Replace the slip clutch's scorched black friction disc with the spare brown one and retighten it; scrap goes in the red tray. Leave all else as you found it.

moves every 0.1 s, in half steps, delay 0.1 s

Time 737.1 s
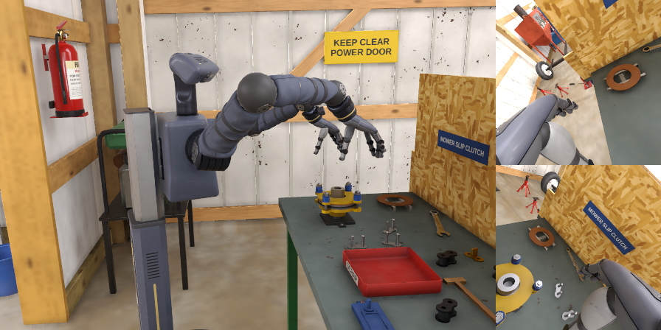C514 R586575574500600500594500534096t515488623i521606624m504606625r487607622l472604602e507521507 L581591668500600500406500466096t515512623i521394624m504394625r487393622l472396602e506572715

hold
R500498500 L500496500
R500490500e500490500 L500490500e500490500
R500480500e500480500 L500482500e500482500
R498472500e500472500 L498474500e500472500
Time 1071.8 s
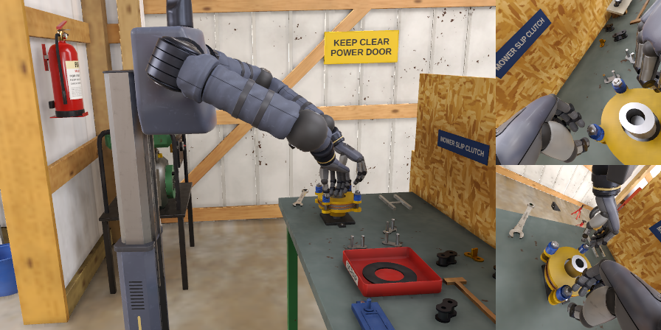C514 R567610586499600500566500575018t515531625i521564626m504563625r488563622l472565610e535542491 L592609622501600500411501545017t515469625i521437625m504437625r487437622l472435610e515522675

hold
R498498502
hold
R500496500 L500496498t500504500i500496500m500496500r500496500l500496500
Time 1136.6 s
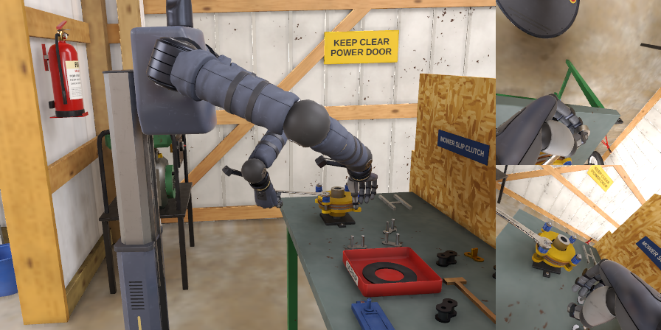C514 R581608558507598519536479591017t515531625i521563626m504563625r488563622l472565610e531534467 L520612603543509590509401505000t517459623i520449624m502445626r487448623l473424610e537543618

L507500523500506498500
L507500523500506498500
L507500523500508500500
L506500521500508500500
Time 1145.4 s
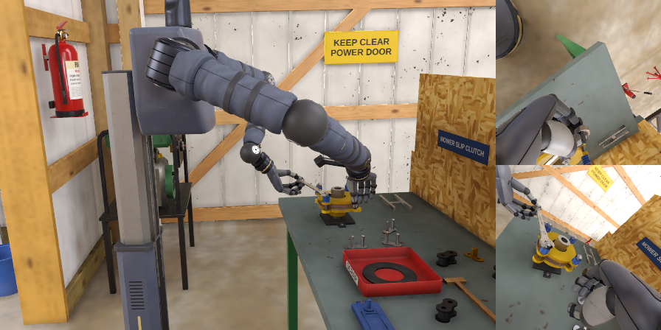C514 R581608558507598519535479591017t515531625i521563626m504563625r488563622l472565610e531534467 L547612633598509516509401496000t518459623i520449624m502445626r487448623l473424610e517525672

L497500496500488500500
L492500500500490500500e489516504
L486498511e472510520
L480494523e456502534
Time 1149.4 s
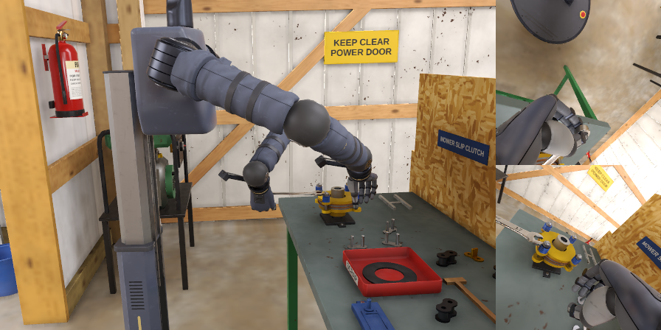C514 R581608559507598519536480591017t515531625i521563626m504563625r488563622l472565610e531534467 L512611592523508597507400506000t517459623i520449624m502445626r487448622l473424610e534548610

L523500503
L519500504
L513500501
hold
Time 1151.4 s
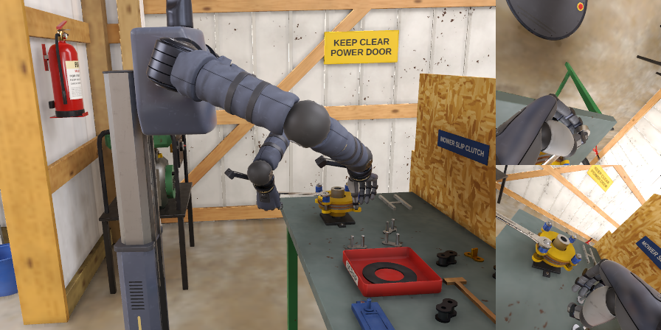C514 R581608558507598520536479591017t515531625i521563626m504563625r488563622l472565610e531534467 L518611597531509595509401506000t517459623i520449624m502445626r487448622l473424610e536545615

L507502531502508500500
L507500533500506500500
L507500533500506500500
L507502533502508500500
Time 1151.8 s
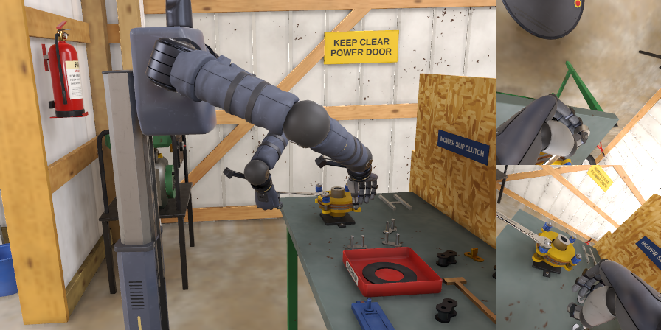C514 R581608558507598520536479591017t515531625i521563626m504563625r488563622l472565610e531534467 L519612599536509593509401506000t517459623i520449624m502445626r487448623l473424610e536544616

L509502533502508498500
L509500533500506498500
L509500533500506500500
L509502535502508500500
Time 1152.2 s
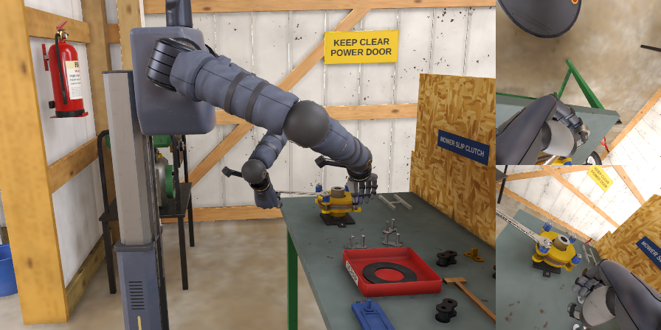C514 R581608558507598520535479591017t515531625i521563626m504563625r488563622l472565610e531534467 L519611601541509591508401506000t517459623i520449624m502444626r487448623l473424610e537543617

L511502534502508500500
L511500532500508500500
L511500532500508498500
L511500534502506498500
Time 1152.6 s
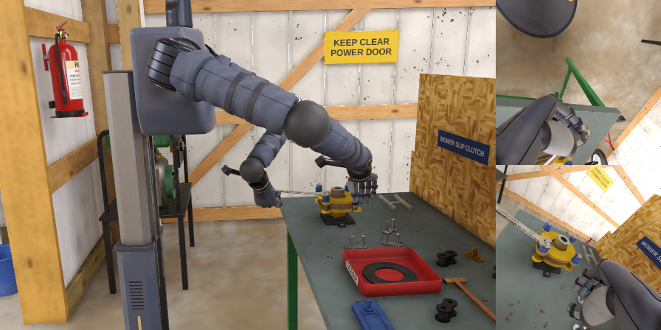C514 R581608558507598520535479591017t515531625i521563626m504563625r488563622l472565610e531534467 L520611604546509588509401505000t517459623i520449624m502445626r487448623l473424610e537542619

L513502534502506500500
L513502532500508500500
L513500532500508500500
L503502504500496500500
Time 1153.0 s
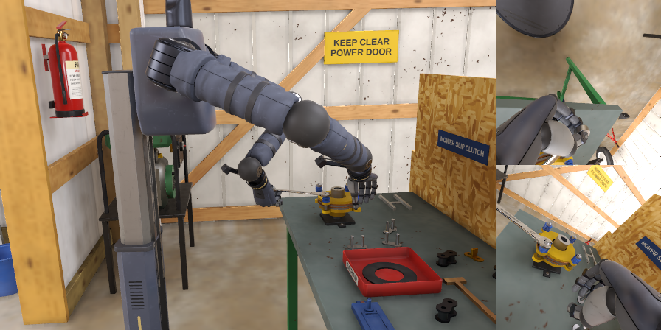C514 R581608558507598520535479591017t515531625i521563626m504563625r488563622l472565610e531534467 L521612606551509586509401505000t517459623i520449624m502445626r487448623l473424610e537541620

L502502500502492498500
L504502507500496500500
hold
hold
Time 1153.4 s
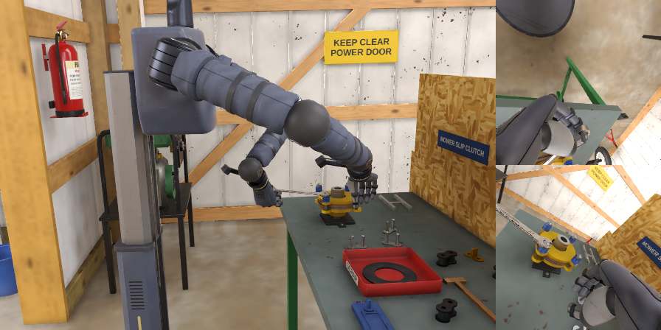C514 R581608559507598519535480591017t515531625i521563626m504563625r488563622l472565610e531534467 L520612605549508587509401504000t517459623i520449624m502445626r487448623l473424610e537542619

L502500508500500498500
L504500511500498498500
L508500519
L511500522502502500500
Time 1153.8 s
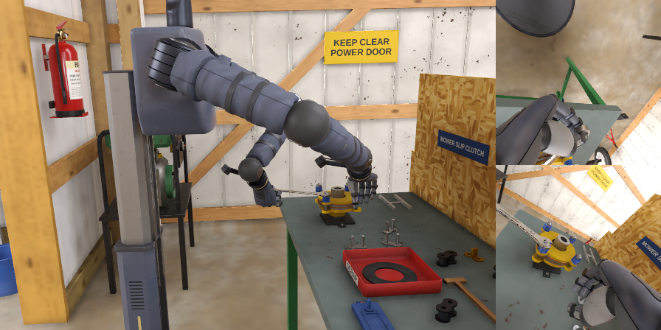C514 R581608558507598519535479591017t515531625i521563626m504563625r488563622l472565610e531534467 L520612605549508587509401505000t517459623i520449624m502445626r487448622l473424610e537542620

L511500522
L510500520
hold
hold
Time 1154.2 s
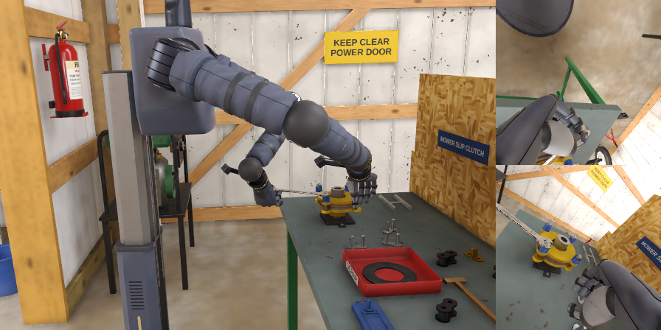C514 R581608558507598520536479591017t515531625i521563626m504563625r488563622l472565610e531534467 L521612606549508587509401504000t517459623i520449624m502445626r487448622l473424610e537541620

L506500509500492498500
L504500499502486498500
L499500496500486500500
L492500493500490498500
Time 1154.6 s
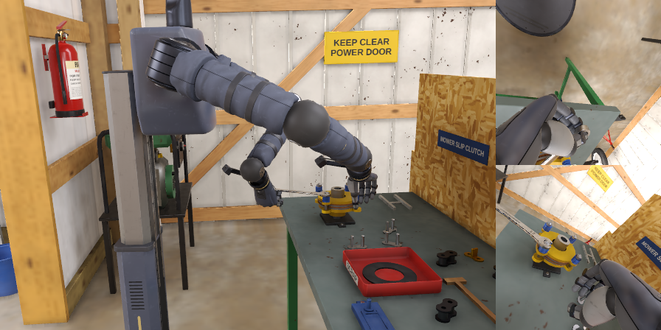C514 R581608558507598519535479591017t515531625i521563626m504563625r488563622l472565610e531534467 L520612605545508589509400504000t517459623i520449624m502445626r487448622l473424610e537542620

L481500496500494498500
L467496501
L466484503
L474474503
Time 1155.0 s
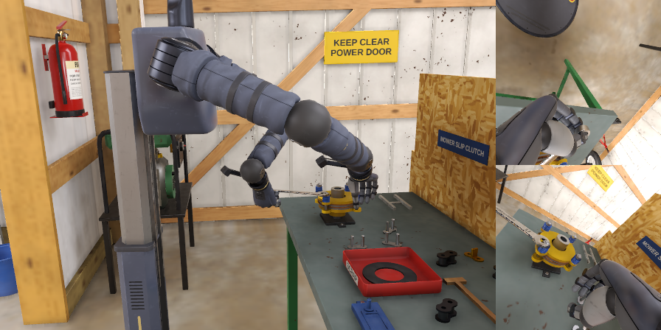C514 R582608559507598519535480591017t515531625i521563626m504563625r488563622l472565610e531534467 L517611604541508591509400505000t517459623i520449624m502445626r487448622l473424610e536544619

L488480502
L498494500
hold
hold
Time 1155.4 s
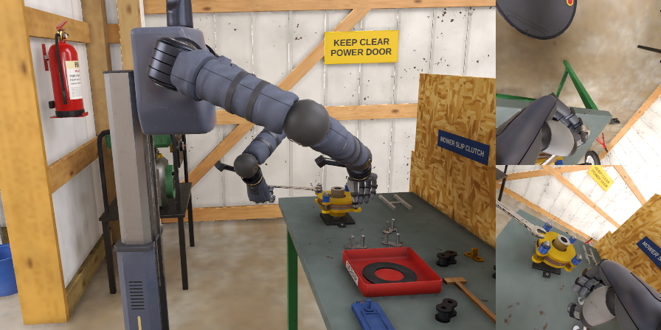C514 R581608559507598519535480591017t515531625i521563626m504563625r488563622l472565610e531534467 L514608605541508591509400505000t517459623i520449624m502445626r487448622l473424610e536544620

hold
hold
R500486500 L498480500
R500472500 L500460500e515474501
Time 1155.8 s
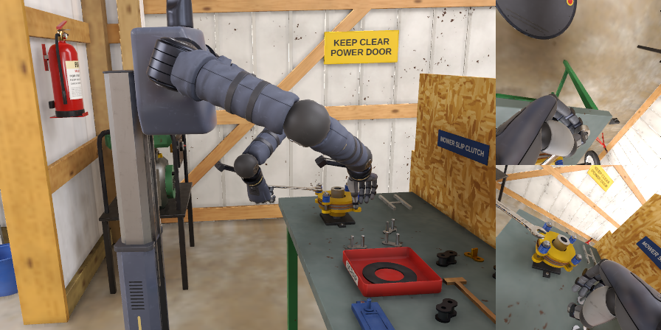C514 R581608559507598519535480591017t515531625i521563626m504563625r488563622l472565610e531534467 L513608605541508591508400505000t517459623i520449624m502445626r487448622l473424610e536544620

R500468500 L500454500e520464496
R498472500 L500460498e517468492
R500482500 L500476498e509482496
L500492500500498500500e504492499
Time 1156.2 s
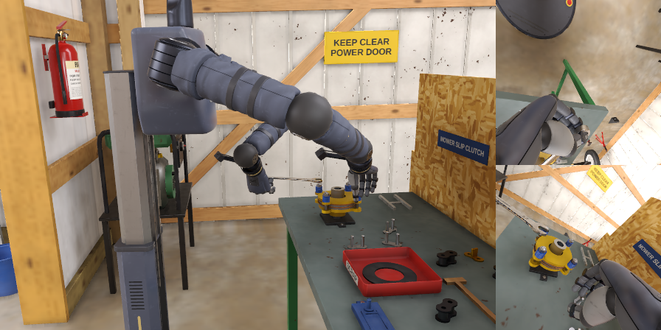C514 R582602559507598519536480591017t515531625i521563626m504563625r488563622l472565610e532530465 L513599605541508591508400505000t517459623i520449624m502445626r487448622l473424610e539538619

hold
hold
B500500499
B503500492
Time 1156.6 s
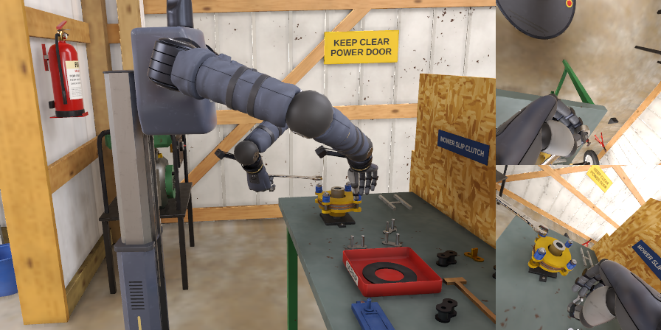C514 R581601559507598519536480591017t515531625i521563626m504563625r488563622l472565610e532529465 L514598605540508591509401505000t517459623i520449624m502445626r487448622l473424610e539537619

B509500478
R501500496 B515499461
B520499447
B524499439
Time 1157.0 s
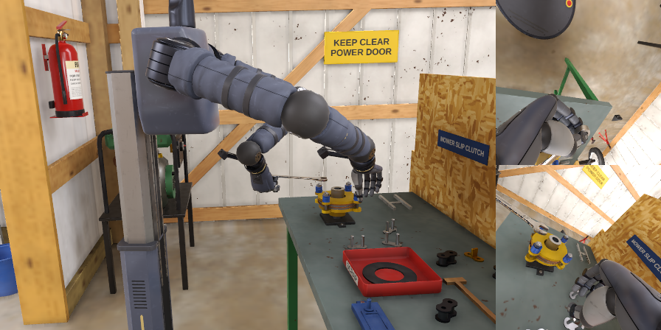C514 R583601553508598519539480590017t515531625i521563626m504563625r488563622l472565610e530529459 L517598602544508589509400505000t517459623i520449624m502445626r487448622l473424610e547537613

R501502496 B527498433
L500500498500502498500 B528498429
B527498432
B524499439
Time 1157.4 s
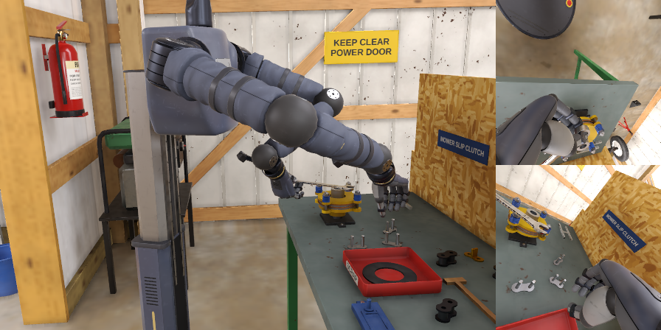C514 R591602524511598517556480580017t515531625i521563626m504563625r488563622l472565610e520529443 L537598586561508579510401503000t517459623i520449624m502445626r487448622l473424610e567537590

B520499448
B516499460
B510499474
R499498504 L497498505 B504500489
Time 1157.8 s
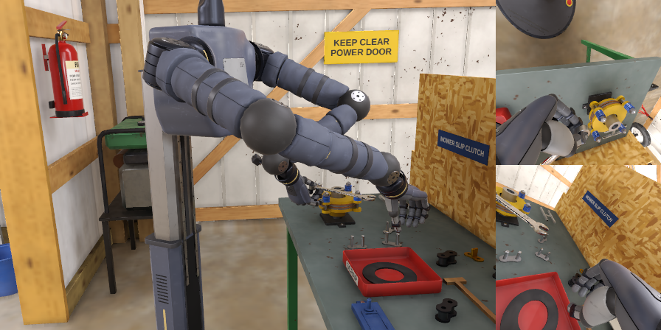C514 R593602496514598515570479568017t515531625i521563626m504563625r488563622l472565610e509529431 L551598566575508566510400501000t517459623i520449624m502445626r487448622l473424610e580537568

R499498506
hold
hold
hold
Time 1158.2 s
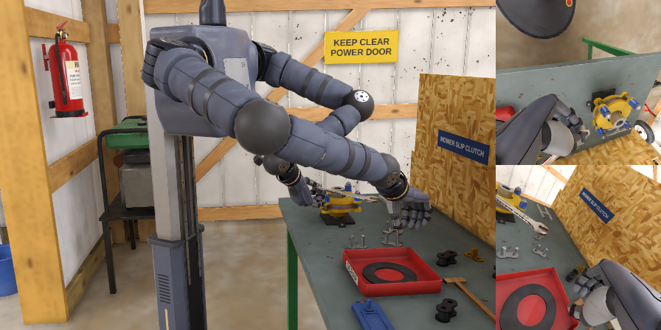C514 R593602493514598515572479567017t515531625i521563626m504563625r488563622l472565610e508529430 L552598565576508564510400501000t517459623i520449624m502445626r487448622l473424610e581537566

hold
hold
hold
hold
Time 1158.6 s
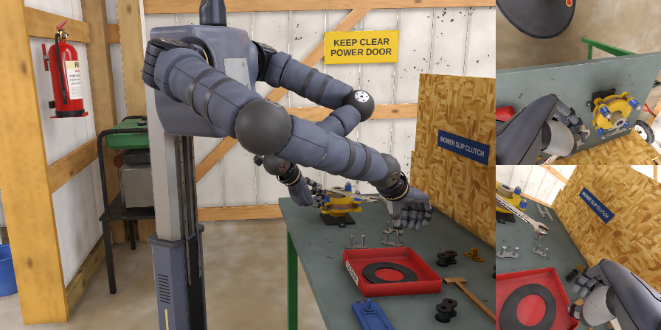C514 R593602493514598514572480567017t515531625i521563626m504563625r488563622l472565610e508529430 L552598565576508564510400501000t517459623i520449624m502445626r487448622l473424610e581537566

R495502526500496500500 L519492514500506500500
R490506551500490500500 L540486526500512500500
R487508574500486500500 L561484538500518498500
R484508589500482500500 L576482550500524498500
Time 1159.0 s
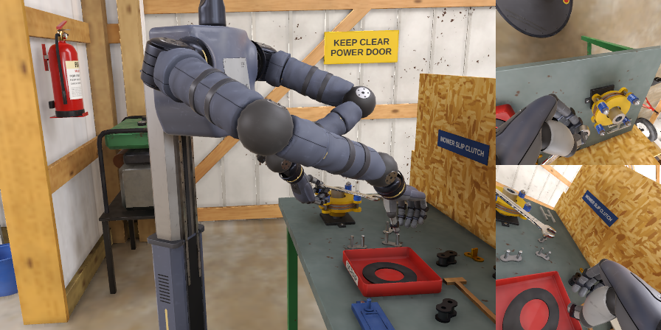C514 R592602499514598515569479569017t515531625i521563626m504563625r488563622l472565610e510530432 L556597567579508561510400500000t517459623i520449624m502445626r487448622l473424610e584534569

R480510600500480500500e537506539 L583486554498526500500
R478510601500480500500 L585492554498526500500
R480508598500480500500 L585498554500528500500e520446588
R480510598500480500500 L583504554500528500500e506478638
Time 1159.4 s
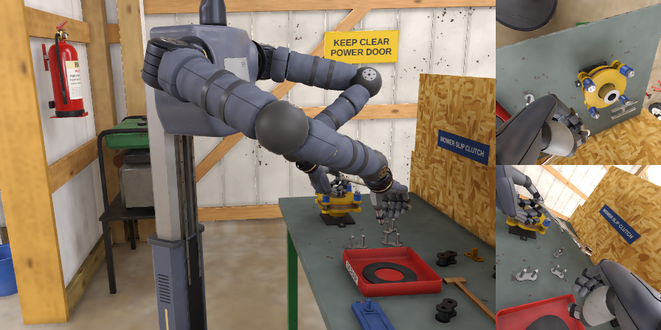C514 R588604520512598517558480579017t515531625i521563626m504563625r488563622l472565610e518532440 L575594578589508545510400499000t517459623i520449624m502445626r487448622l473424610e591519582

R482508598500482500500 L581506557500528500500e488494678
R482508600500482500500 L581506563500530500500e464492689
R480508600500480500500 L579506567500532498500e441484688
R480508592502482500500 L576506570500534498500e418478676
